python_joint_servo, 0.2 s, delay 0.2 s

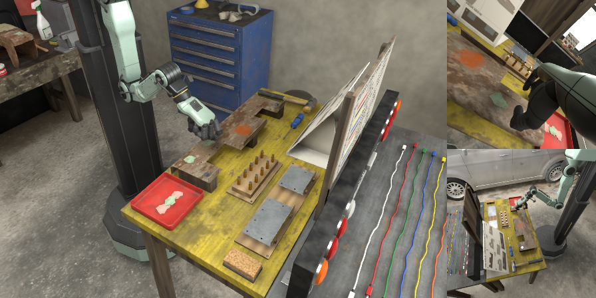R joints -6 -8 135 9 -90 -12, 462 87 914, 0 0 -100, 94 35 0, 28, tips 22 24 129, 22 89 131, 8 53 89, -13 48 80. Torso joints 665. Base. Camera 1271 -412 1628, -63 46 -63, 59 80 -1
arm.servo_j([-0.097, -0.147, 2.355, 0.153, -1.579, -0.204])
arm.gripper.move(0.028)
arm.move_thumb(0.022, 0.024, 0.129)
arm.move_index(0.022, 0.089, 0.131)
arm.move_middle(0.008, 0.053, 0.089)
arm.move_ring(-0.013, 0.048, 0.080)
torso.move(0.665)
base.move(0.000, 0.000, 0.000)

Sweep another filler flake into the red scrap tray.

arm.servo_j([-0.174, -0.182, 2.362, 0.039, -1.537, -0.051])
arm.gripper.move(0.029)
arm.move_thumb(0.022, 0.023, 0.129)
arm.move_ring(-0.014, 0.049, 0.079)
